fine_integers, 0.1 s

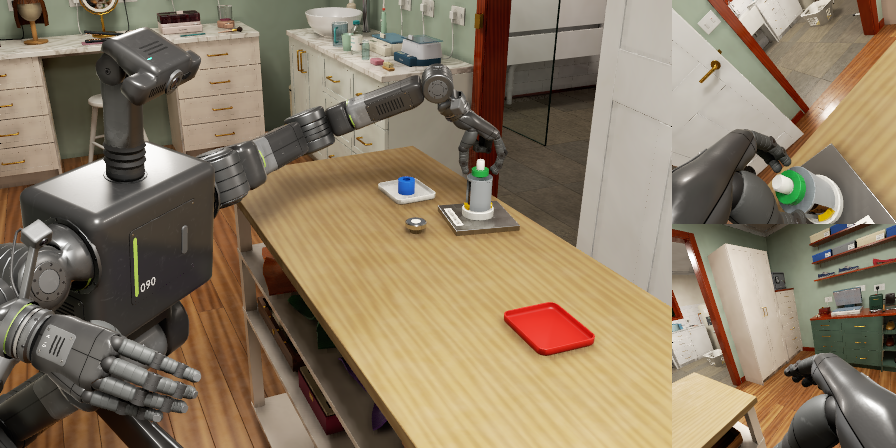R 390 -303 227, 50 65 -58, 87 -42 28, 96, tips 15 -12 123, 21 106 124, 4 106 125, -13 107 122, -28 104 102. L 404 717 131, -1 0 -100, -81 -58 1, 52, tips 15 -13 124, 24 -80 126, 7 -80 126, -10 -40 65, -22 -39 59. Base. Camera 888 -785 699, -46 79 -41, 87 49 -2
38971,-30254,22710,-20849,-15238,-12809,9600,1493,-1201,12307,2112,10563,12425,394,10632,12533,-1255,10667,12163,-2816,10435,10224,40391,71696,13065,27876,-14314,-112,5165,1478,-1334,12424,2384,-7976,12580,658,-8021,12559,-974,-3983,6470,-2158,-3918,5917,0,0,0

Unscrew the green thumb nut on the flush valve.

38984,-30251,22703,-20851,-15227,-12806,9600,1492,-1201,12307,2112,10562,12425,393,10631,12533,-1256,10666,12164,-2816,10434,10224,40431,71776,13142,23890,-20354,2,5189,1486,-1345,12427,2386,-7964,12582,652,-8111,12555,-973,-3984,6541,-2137,-3933,5956,-5,4,4
